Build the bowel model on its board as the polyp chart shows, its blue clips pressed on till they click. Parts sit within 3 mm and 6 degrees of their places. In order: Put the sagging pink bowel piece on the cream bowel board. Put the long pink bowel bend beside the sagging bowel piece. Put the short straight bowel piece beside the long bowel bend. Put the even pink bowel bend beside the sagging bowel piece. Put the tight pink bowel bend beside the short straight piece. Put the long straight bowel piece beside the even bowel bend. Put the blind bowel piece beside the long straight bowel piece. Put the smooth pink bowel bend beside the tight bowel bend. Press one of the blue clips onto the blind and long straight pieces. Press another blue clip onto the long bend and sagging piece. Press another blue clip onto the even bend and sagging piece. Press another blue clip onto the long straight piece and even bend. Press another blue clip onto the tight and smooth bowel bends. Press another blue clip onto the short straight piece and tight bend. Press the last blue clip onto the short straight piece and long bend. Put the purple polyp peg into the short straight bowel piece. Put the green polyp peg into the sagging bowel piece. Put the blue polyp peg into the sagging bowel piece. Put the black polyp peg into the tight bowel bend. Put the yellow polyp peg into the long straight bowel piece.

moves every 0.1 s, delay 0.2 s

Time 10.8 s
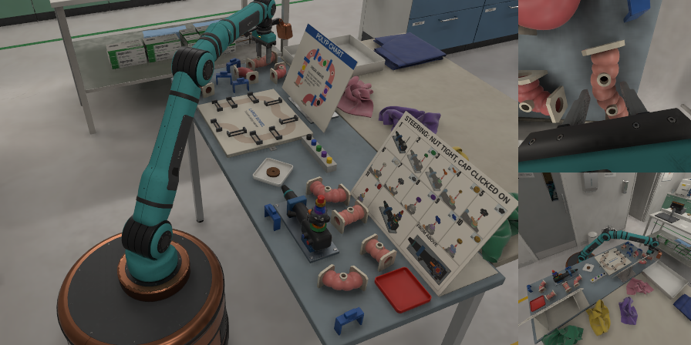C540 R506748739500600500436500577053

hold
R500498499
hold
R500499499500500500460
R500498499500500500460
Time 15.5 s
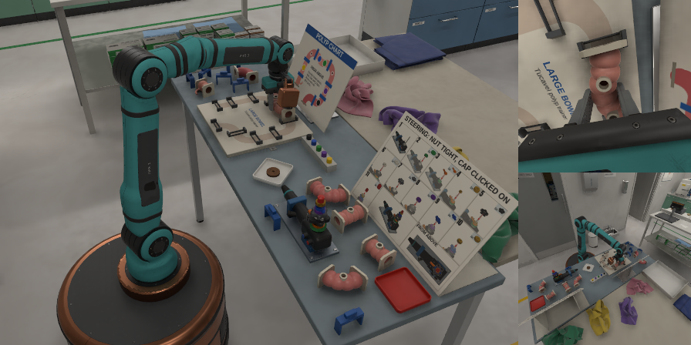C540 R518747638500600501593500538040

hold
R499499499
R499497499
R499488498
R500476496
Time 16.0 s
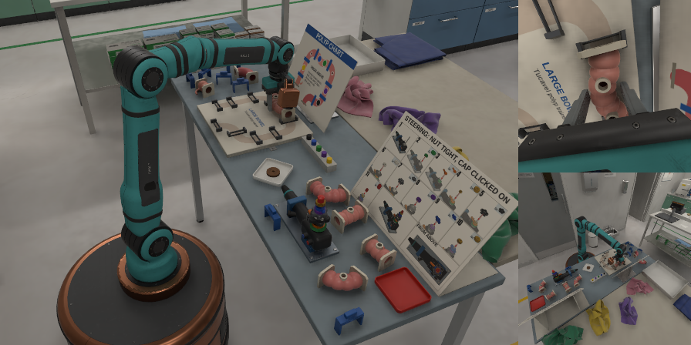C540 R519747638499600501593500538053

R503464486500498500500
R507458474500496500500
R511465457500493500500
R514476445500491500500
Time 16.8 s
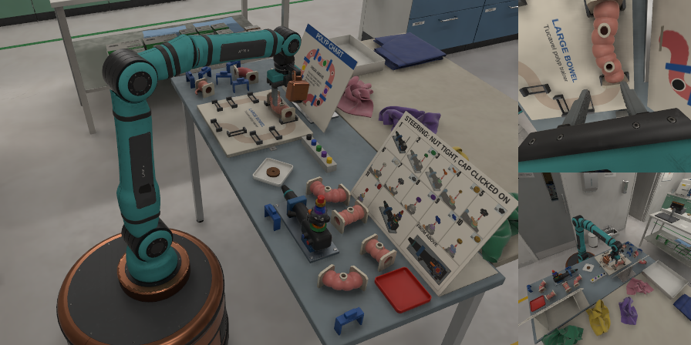C540 R524732617499600501588500548053

R517502432500490499500
R517502432499490499500
R517502432499489500500
R517501433499489499500
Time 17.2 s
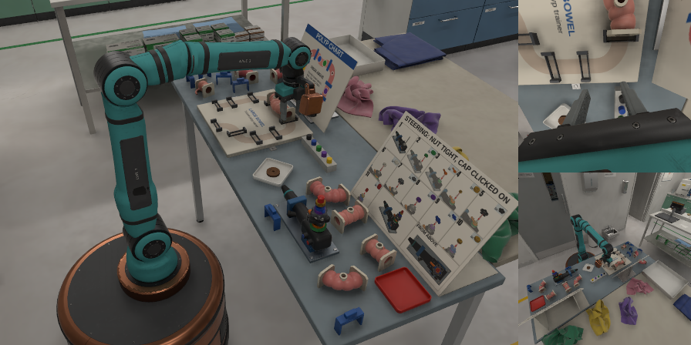C540 R530732597499600501582500558053

R517502432499489499500
R517502432499489499500
R517502432499489500500
R518502433499489500500
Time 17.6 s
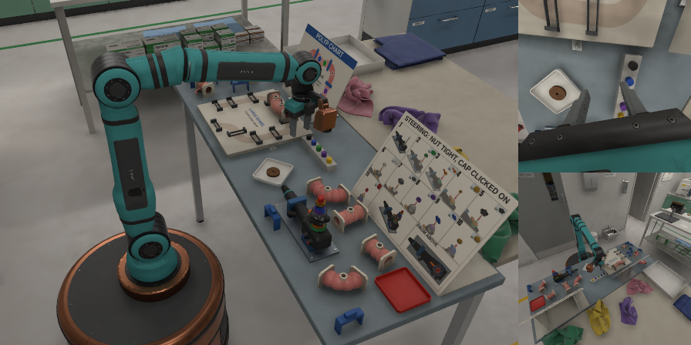C540 R536733574499600501574500568053

R517502433499490500500
R517502432499490499500
R517501432499490499500
R517501433499489499500
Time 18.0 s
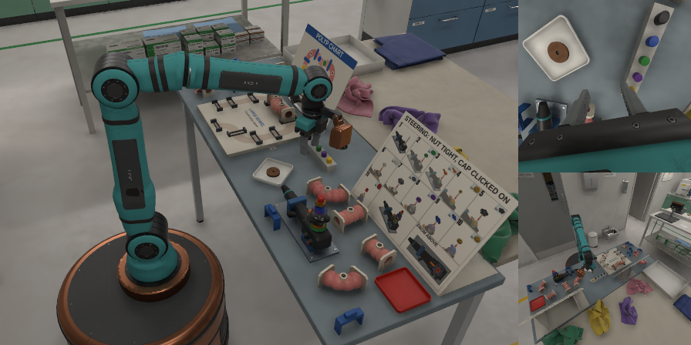C540 R542734552499600501564500577053

R516502437499490500500
R514503444499491500500
R510507459499493500500
R505511475
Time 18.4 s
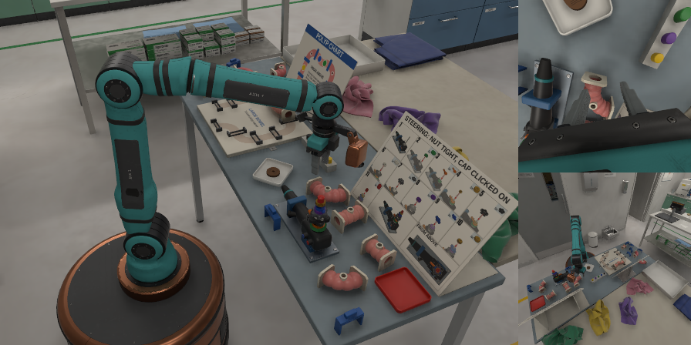C540 R549735527499600501553500585053

R502510489
R500506496
hold
hold
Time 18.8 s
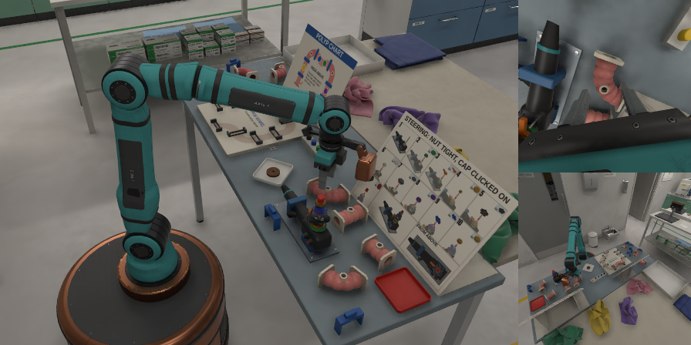C540 R551738518499600500549500587053

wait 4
R498499501
hold
hold
hold
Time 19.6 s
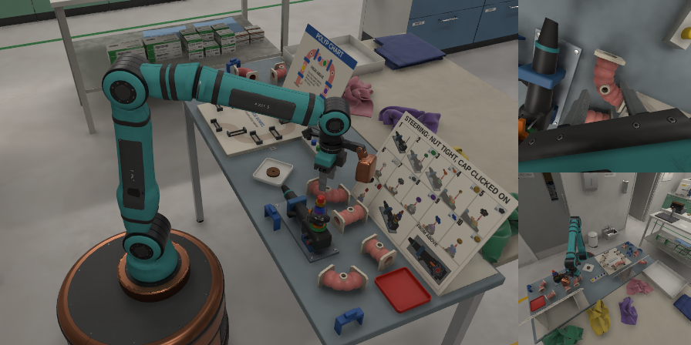C540 R551739518499600500549500587053

R499506501
R500514501
R500523501
R499527500
R498525500
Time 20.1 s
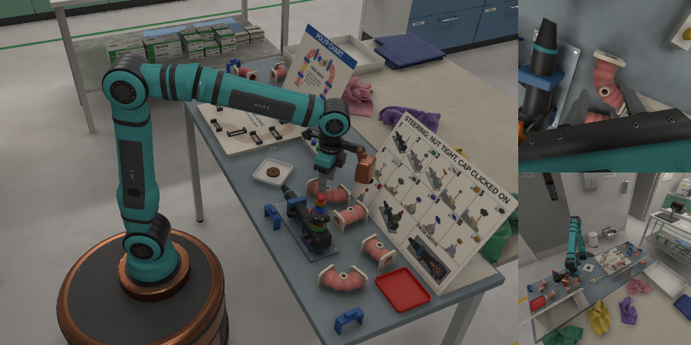C540 R551741518499600500549501587053

R498520500
R499511500
hold
R499500500
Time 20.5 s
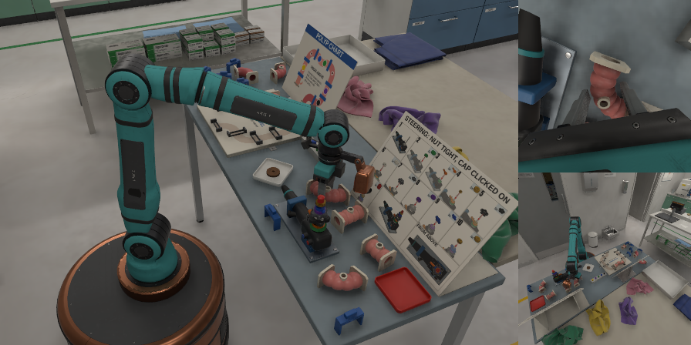C540 R551750518499600500549501587053

hold
hold
R499498500500500499460
R499498500500500499460
R499498500500500500460
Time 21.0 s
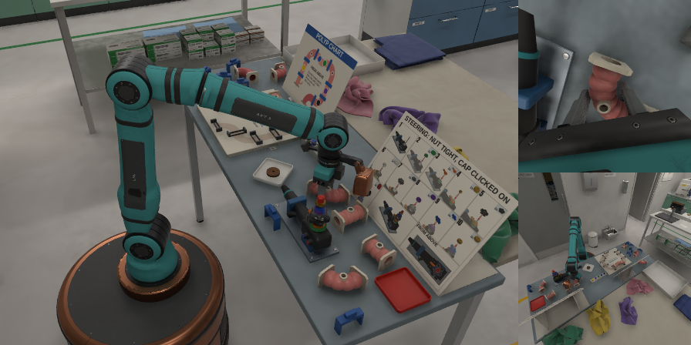C540 R552751518499600500549500587053

R499499500500500500490
R499493500500500500490
R499484500500500500490
R497473507500496500500
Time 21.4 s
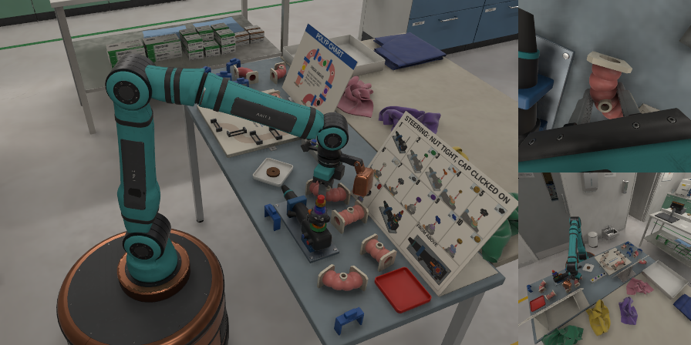C540 R552751518500600500549500587040

R494467520500490500500
R488467537500482500500
R485472553500475500500
R482479564501470500500
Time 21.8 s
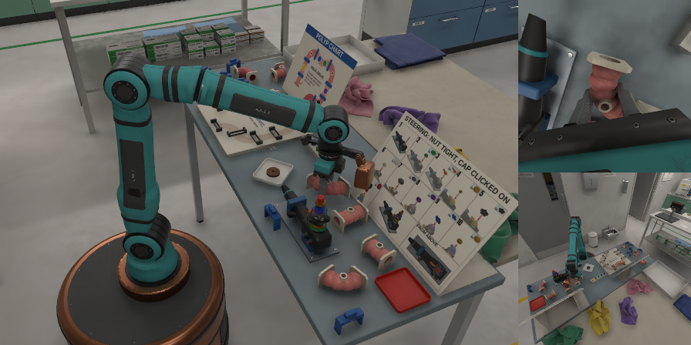C540 R551744520500600500546500589040

R481484569501467500500
R479488571501466500500
R479493572501466500500
R480496573501466500500
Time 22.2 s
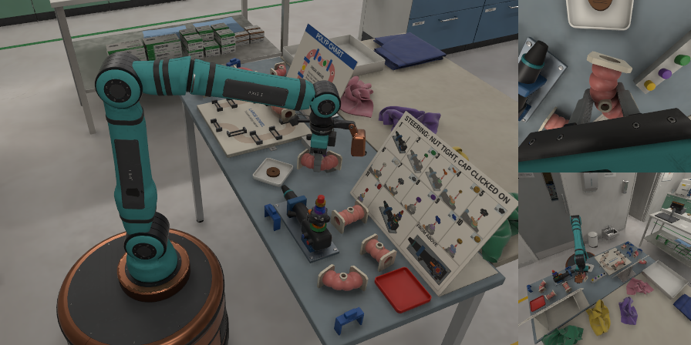C540 R546737540500600499515501599040

R480498573501466501500
R480499572501465501500
R480500572501465501500
R480501572501466500500
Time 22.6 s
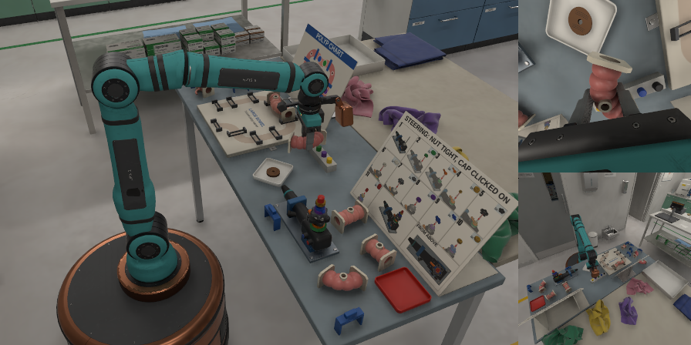C540 R539735564500600499474501597040

R480502571501466500500
R481504566501469500500
R483506558501472500500
R487509544501479500500
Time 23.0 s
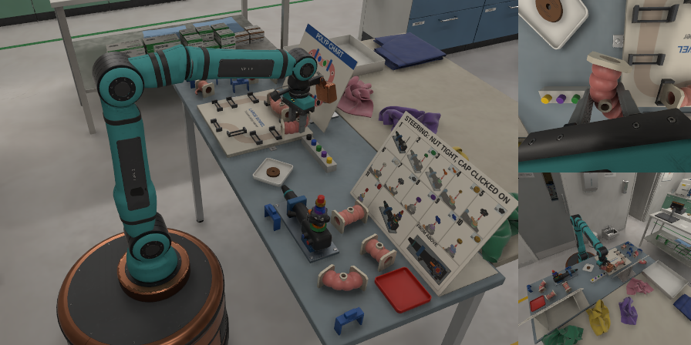C540 R532736592500600499434501575040

R492514528501487500500
R496514513
hold
R499503500500499500500
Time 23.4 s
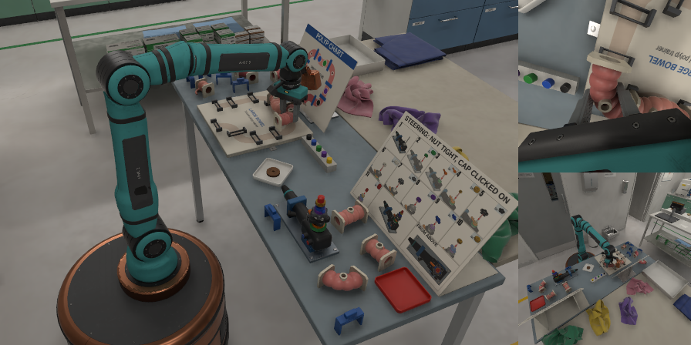C540 R528738605501600499419501558040

hold
hold
hold
hold
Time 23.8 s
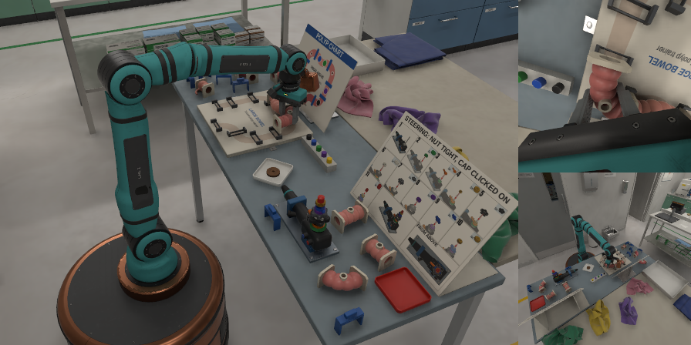C540 R527741607500600499418501557040

hold
hold
R500498499
hold
hold
R499499500
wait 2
R499502502501502500500
R499505504501504501500
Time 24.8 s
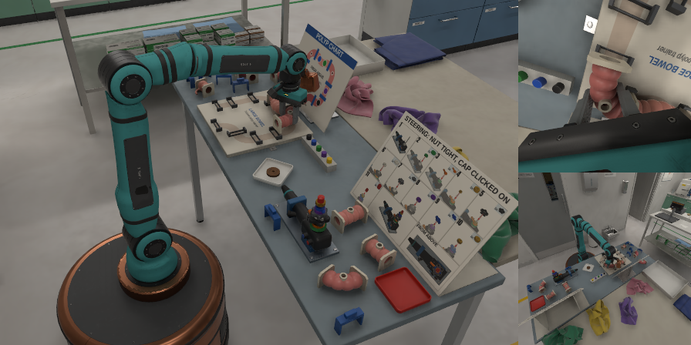C540 R528741606500600499418501557040

R499508505501505501500
R499510505501504501500
R499512503
R499512501
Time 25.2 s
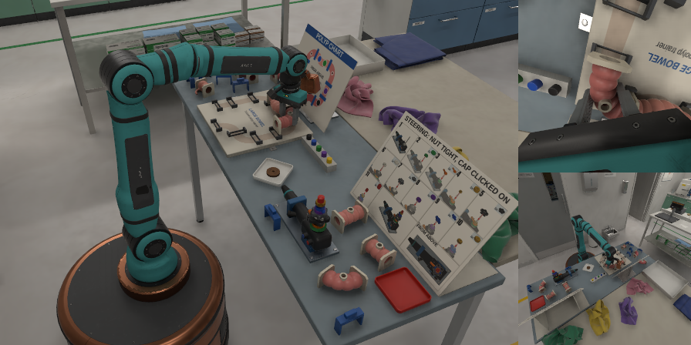C540 R528743608500600500420500560040

R499509500
hold
hold
R499500500500500499513
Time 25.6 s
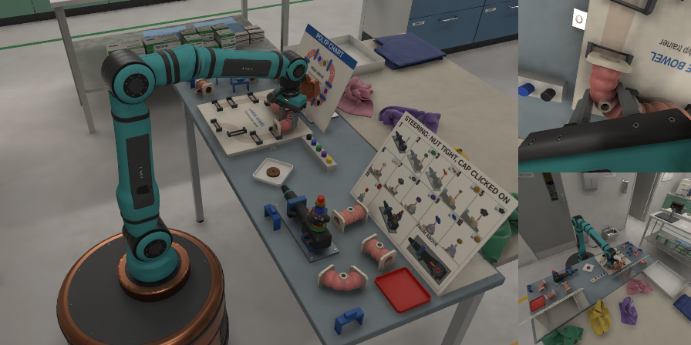C540 R528747608499600500421499561040

hold
hold
R499499499
R499497499
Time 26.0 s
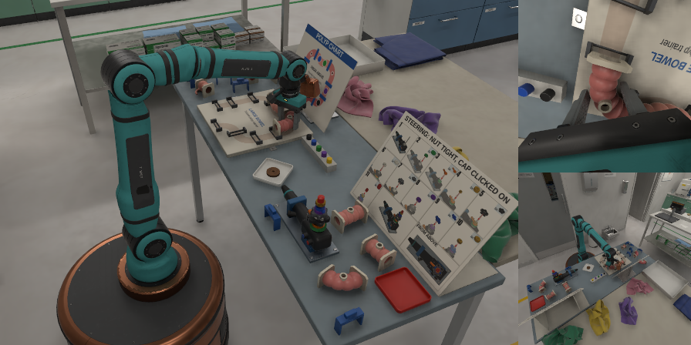C540 R528748608500600500421500561053

R499488499
R500477498
R503464488500498500500
R507459476500495500500
R513465459500490500500
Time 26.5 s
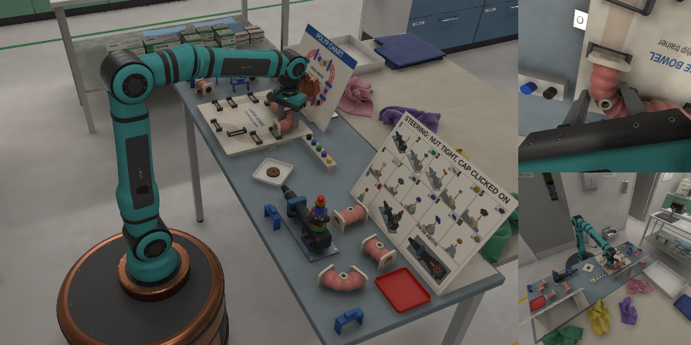C540 R528745608500600500421500561053

R517477447500487500500
R521489439500485500500
R521497436499485500500
R521500435499485500500
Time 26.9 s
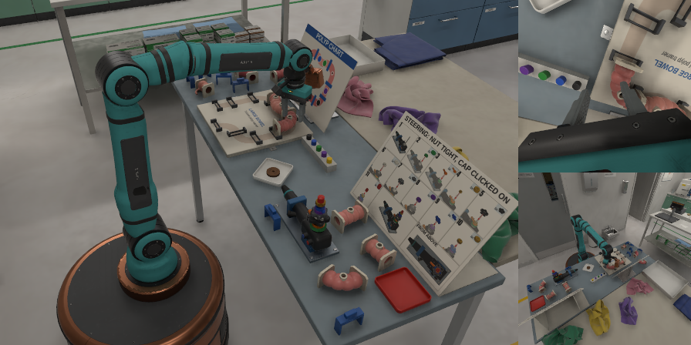C540 R532733597500600501415500553053

R521501435499485500500
R522501435499485500500
R522501435499484500500
R522501434499484500500
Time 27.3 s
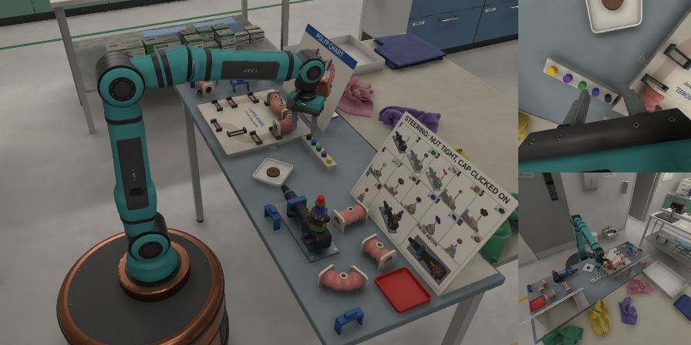C540 R539732575500600501407499537053

R521501434499484500500
R521502435499485500500
R521501435499485499500
R522501435499485499500
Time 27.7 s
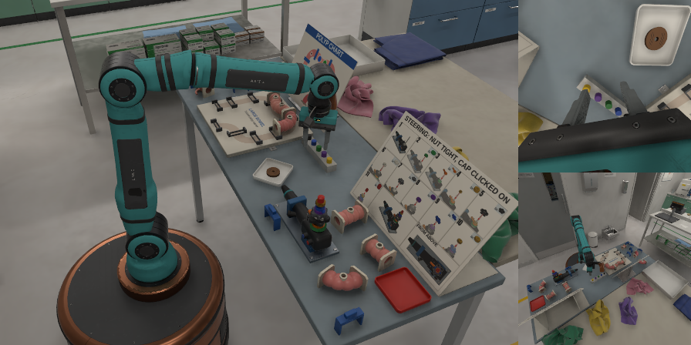C540 R547733553499600501402499519053

R522501435499484499500
R522501435499484500500
R521501435499485500500
R521501435499485500500
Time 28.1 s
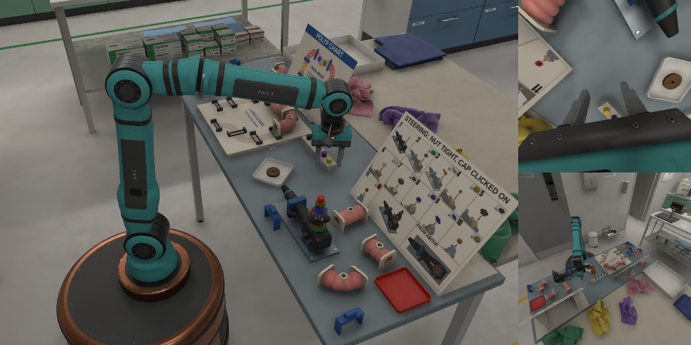C540 R555734531500600501400500501053

R521501435499485500500
R522501435499484500500
R522501435499484500500
R522502435499485500500
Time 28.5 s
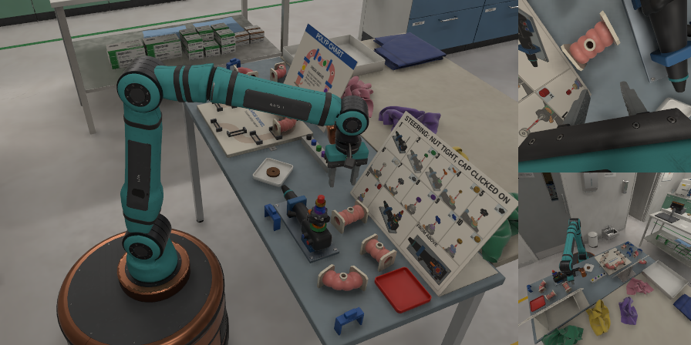C540 R563734509500600501401500483053

R521501435499485500500
R522501435499485499500
R521501436499485499500
R520501440499486500500
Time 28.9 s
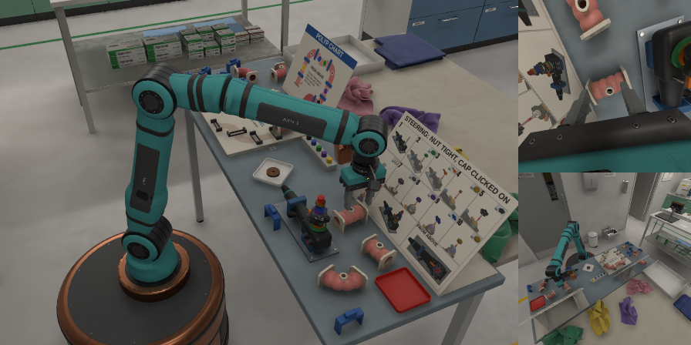C540 R571735487499600501406500465053

R517502446499487500500
R513507461500491500500
R507511476500494500500
R503509490
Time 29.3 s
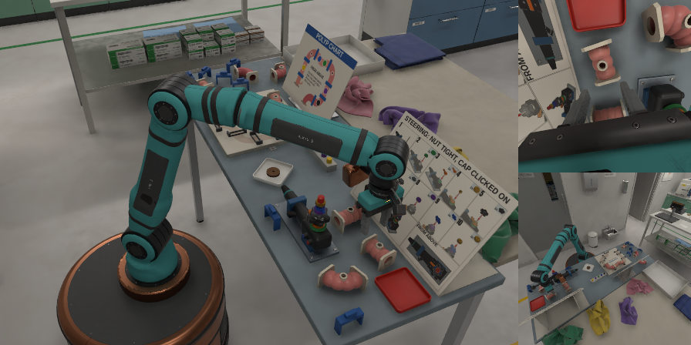C540 R578735466500600500414500450053

hold
hold
hold
hold
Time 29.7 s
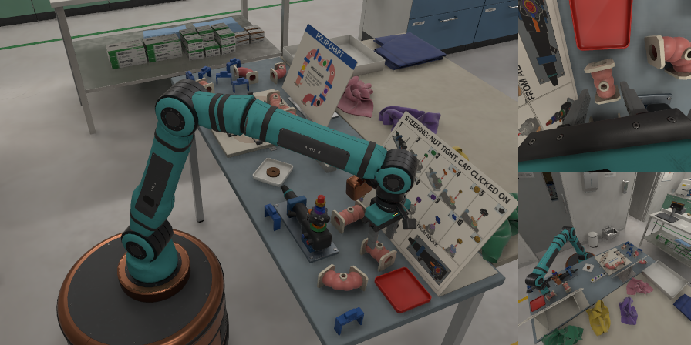C540 R580739460499600501417500445053

hold
hold
R498498501
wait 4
R499506500
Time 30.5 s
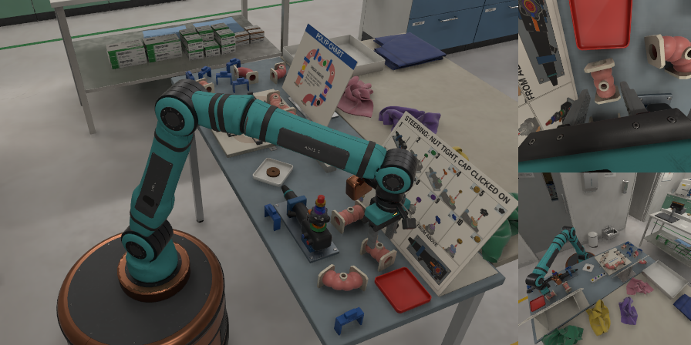C540 R580739460499600500416500445053

R499515500
R500524500
R499527500
R499524500
R498519500
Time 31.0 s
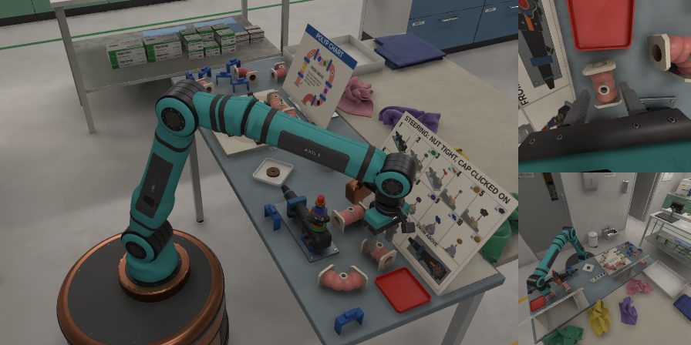C540 R580743460499600500416500445053

R499511500
hold
hold
hold
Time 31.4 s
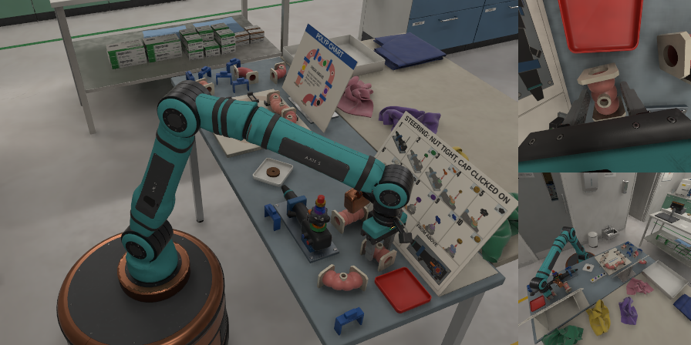C540 R580751460499600500416500445053

R498498500500500499460
R498498500500500499460
R498498500500500500460
R499498500500500500490
